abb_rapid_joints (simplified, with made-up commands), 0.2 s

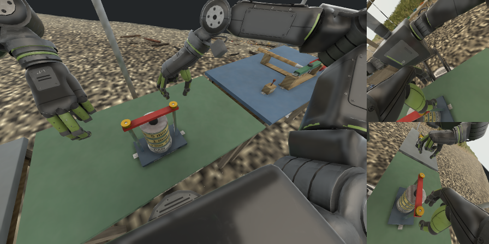R joints 124 53 -109 109 128 -58 -27, 415 -133 1019, -1 0 -100, 24 97 0, 46, tips 15 16 124, 24 77 125, 6 77 125, -10 40 66, -21 39 60. L joints 104 34 -82 92 141 -114 -97, 360 142 1043, 1 0 -100, 99 17 1, 48, tips 15 -15 124, 24 -78 125, 6 -78 125, -10 -40 66, -22 -39 59. Torso joints 331. Base. Head -22 52. Camera 92 -29 1292, 57 -23 -79, -38 -93 0
T_ROB_R: MoveAbsJ [124.1,53.0,-109.1,109.4,128.0,-58.2,-27.5], v10, fine, tool0;
T_ROB_R: g_MoveTo 46.0;
T_ROB_R: Set_thumb [15.0,16.3,124.1];
T_ROB_R: Set_index [23.8,77.2,125.4];
T_ROB_R: Set_middle [6.3,77.4,125.1];
T_ROB_R: Set_ring [-9.7,40.2,66.4];
T_ROB_R: Set_little [-21.4,38.8,60.0];
T_ROB_L: MoveAbsJ [104.4,33.9,-82.3,91.6,140.6,-114.0,-97.0], v10, fine, tool0;
T_ROB_L: g_MoveTo 48.4;
T_ROB_L: Set_thumb [15.2,-14.9,124.0];
T_ROB_L: Set_index [24.0,-78.3,125.5];
T_ROB_L: Set_middle [6.2,-78.2,125.2];
T_ROB_L: Set_ring [-10.2,-40.3,65.9];
T_ROB_L: Set_little [-21.7,-39.4,59.3];
Set_torso [330.6];
Set_base [0.0,0.0,0.0];
Set_head [-22.2,52.0];

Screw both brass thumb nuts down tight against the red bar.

T_ROB_R: MoveAbsJ [119.8,51.1,-107.7,108.0,129.2,-58.4,-34.1], v150, fine, tool0;
T_ROB_R: g_MoveTo 43.5;
T_ROB_R: Set_thumb [15.0,19.8,124.1];
T_ROB_R: Set_index [23.8,75.2,125.4];
T_ROB_R: Set_middle [6.3,76.5,125.1];
T_ROB_R: Set_ring [-9.9,40.3,66.1];
T_ROB_R: Set_little [-21.2,39.3,59.7];
T_ROB_L: MoveAbsJ [104.4,33.9,-82.3,91.6,140.5,-113.9,-97.0], v10, fine, tool0;
T_ROB_L: g_MoveTo 48.2;
T_ROB_L: Set_thumb [15.4,-14.7,124.1];
T_ROB_L: Set_index [24.0,-78.7,125.7];
T_ROB_L: Set_middle [6.6,-78.5,125.2];
T_ROB_L: Set_ring [-10.3,-40.3,65.9];
T_ROB_L: Set_little [-21.2,-39.1,59.3];
Set_base [0.0,-0.1,0.0];
Set_head [-22.0,52.0];
